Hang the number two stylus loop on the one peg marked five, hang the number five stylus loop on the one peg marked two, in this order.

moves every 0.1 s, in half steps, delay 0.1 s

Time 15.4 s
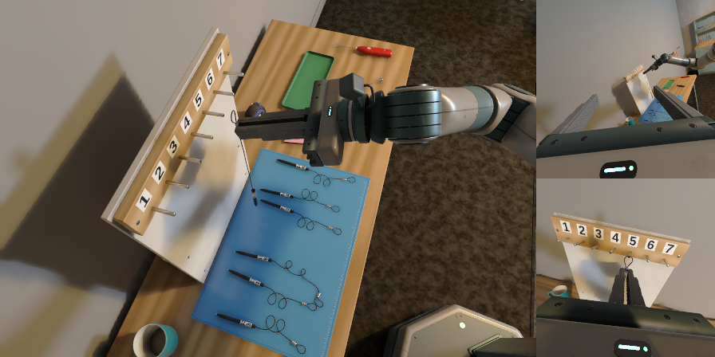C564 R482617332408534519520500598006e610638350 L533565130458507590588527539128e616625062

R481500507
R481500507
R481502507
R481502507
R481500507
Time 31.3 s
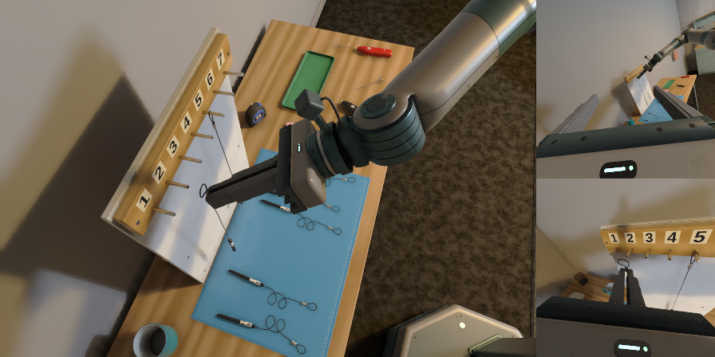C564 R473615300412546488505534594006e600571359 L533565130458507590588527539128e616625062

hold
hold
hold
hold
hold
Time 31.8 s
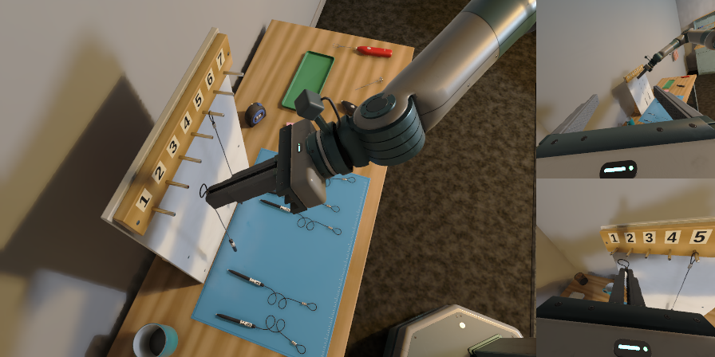C564 R473615300412546488505534594006e600571359 L533565130458507590588527539128e616625062

hold
R500498500
R495498503
R490498506
R483500507
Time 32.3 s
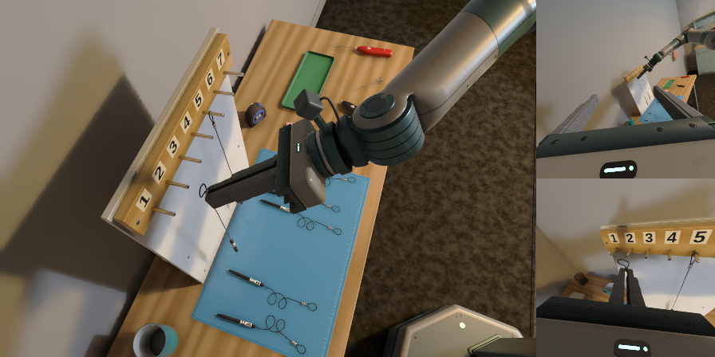C564 R473615300412546488505534594006e599571359 L533565130458507590588527539128e616625062

R482500508
R480502509
R479500508
R479500508
R479500508
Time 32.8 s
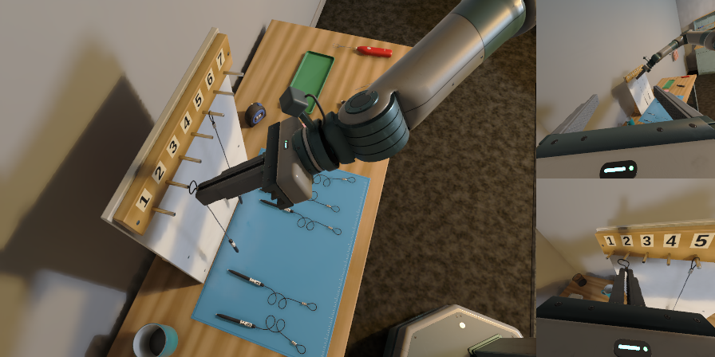C564 R468616302412546488505534594006e597573359 L533565130458507590588527539128e616625062

R479502508
R480502509
R482504508
R487506505
R494506501
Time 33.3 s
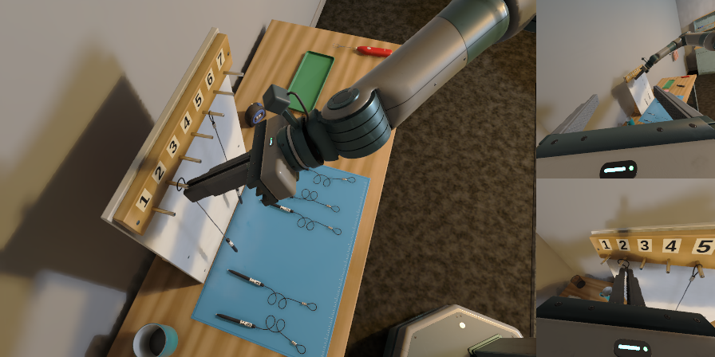C564 R464617304412546488505534594006e594575358 L533565130458507590588527539128e616625062

hold
hold
hold
hold
hold
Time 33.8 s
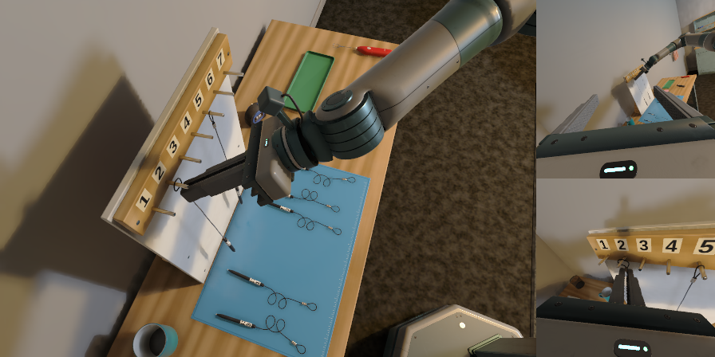C564 R462618304412546488505534594006e593576358 L533565130458507590588527539128e616625062

hold
hold
hold
hold
hold
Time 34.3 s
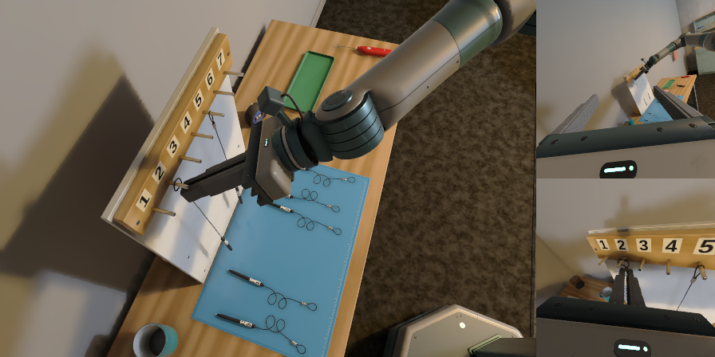C564 R462618304412546488505534594006e593576358 L533565130458507590588527539128e616625062

hold
hold
hold
hold
hold
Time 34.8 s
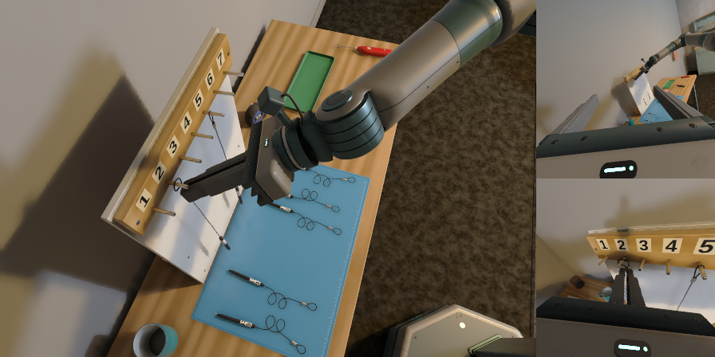C564 R462618304412546488505534594006e593576358 L533565130458507590588527539128e616625062

hold
hold
hold
hold
hold
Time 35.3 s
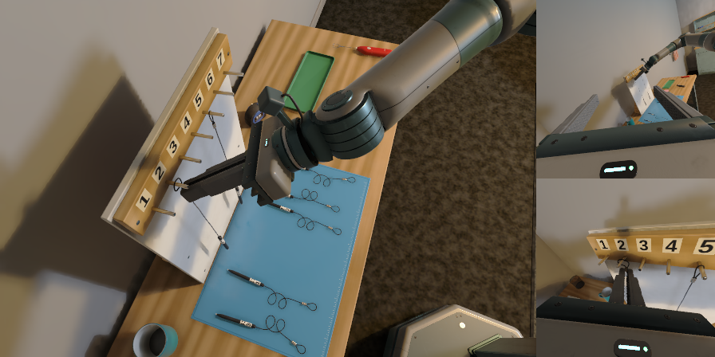C564 R462618304412546488505534594006e593576358 L533565130458507590588527539128e616625062

hold
hold
hold
hold
hold
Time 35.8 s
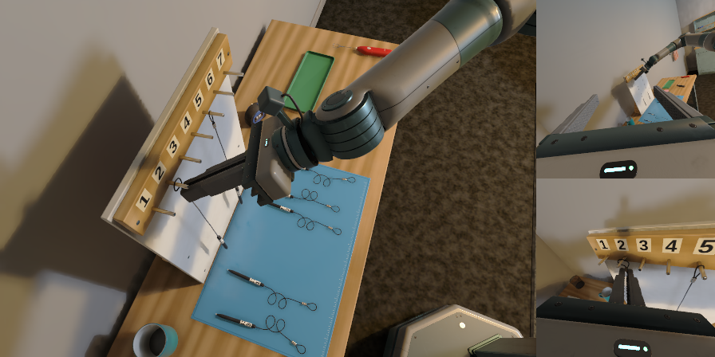C564 R462618304412546488505534594006e593576358 L533565130458507590588527539128e616625062

hold
hold
R503498498500500500514
hold
hold
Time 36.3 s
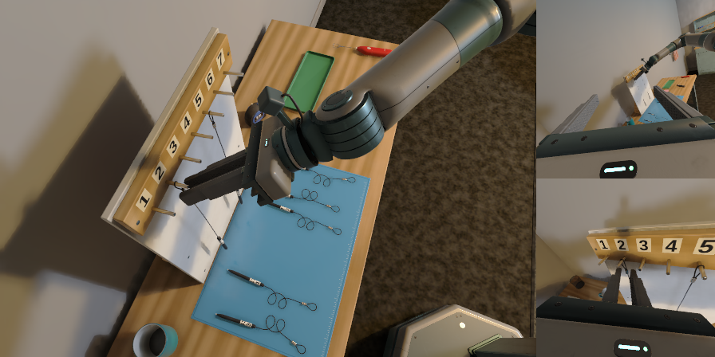C564 R462618304412546488505534594020e593576358 L533565130458507590588527539128e616625062

hold
R506498499
R511496496
R523496491
R538496485
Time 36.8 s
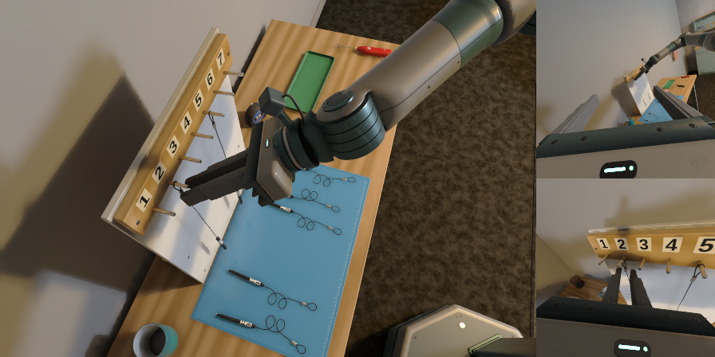C564 R463618304412546488505534594020e593576358 L533565130458507590588527539128e616625062

R555496480501500502509
R570496473
R586496469500500500527
R596498463
R601498463500500500516
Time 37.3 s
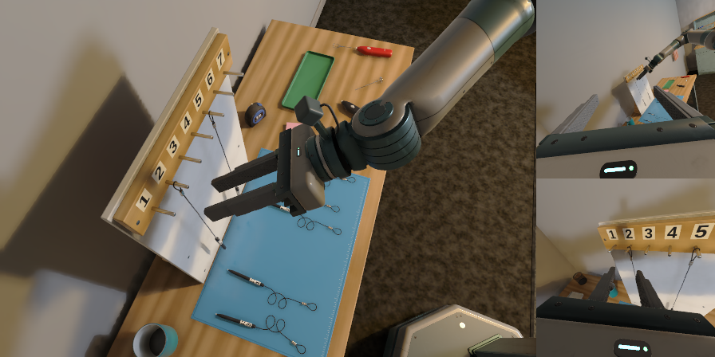C564 R475618300412546488505534594048e599572359 L533565130458507590588527539128e616625062

R596498463
R583498468500498500506
R562498476
R543500482
hold
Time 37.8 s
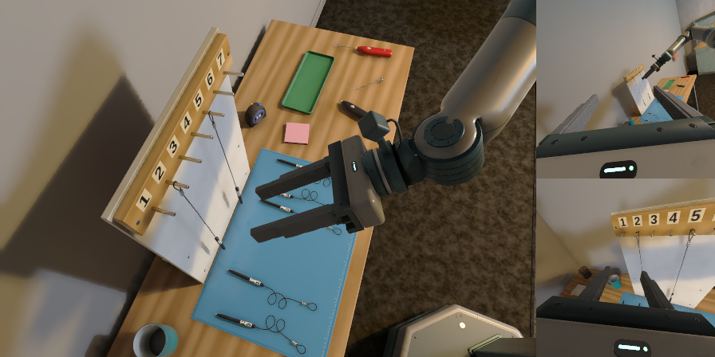C564 R491618294412546488505534594070e609567360 L533565130458507590588527539128e616625062

hold
R506498499
hold
hold
hold
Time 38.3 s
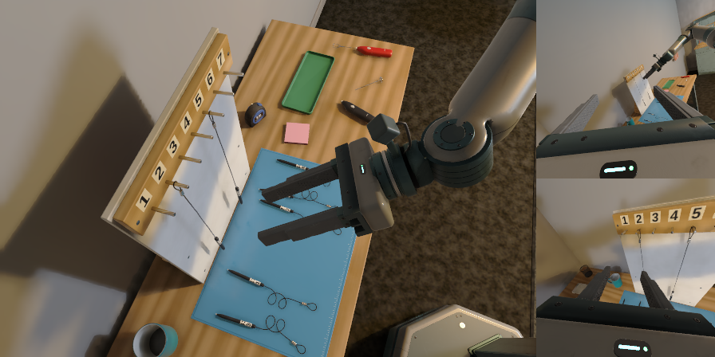C564 R493618293412546488504534594070e610567361 L533565130458507590588527539128e616625062

hold
hold
hold
hold
hold
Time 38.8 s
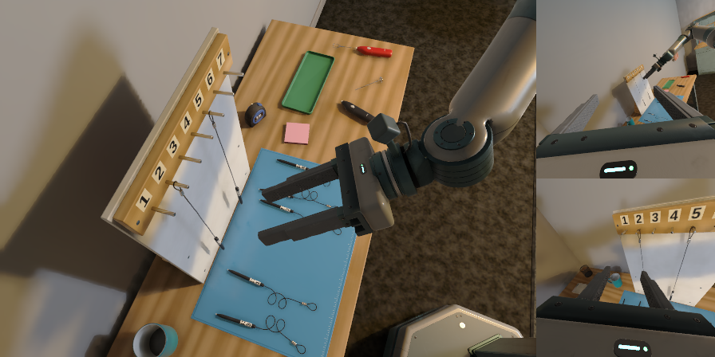C564 R493618293412546488504534594070e610567361 L533565130458507590588527539128e616625062

hold
hold
hold
hold
hold
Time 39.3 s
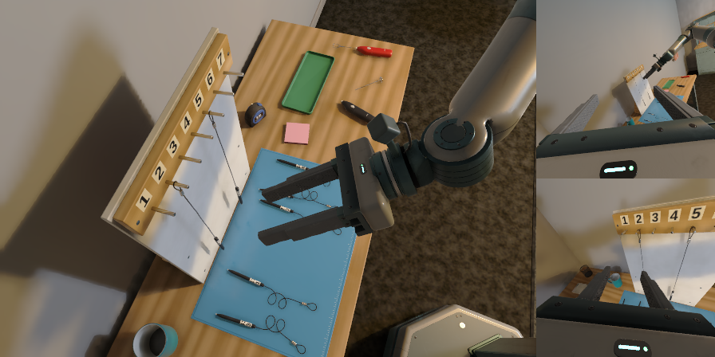C564 R493618293412546488504534594070e610567361 L533565130458507590588527539128e616625062

hold
hold
hold
hold
hold
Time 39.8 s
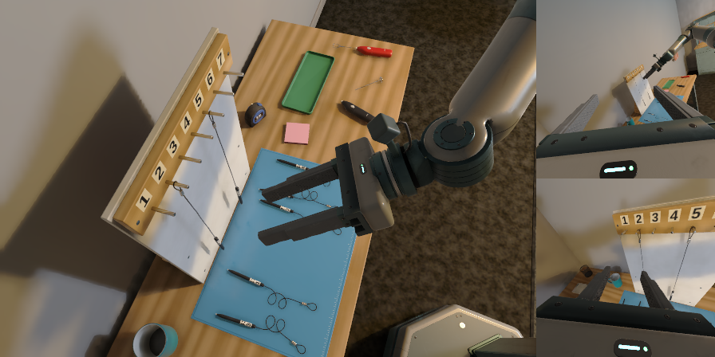C564 R493618293412546488504534594070e610567361 L533565130458507590588527539128e616625062

done
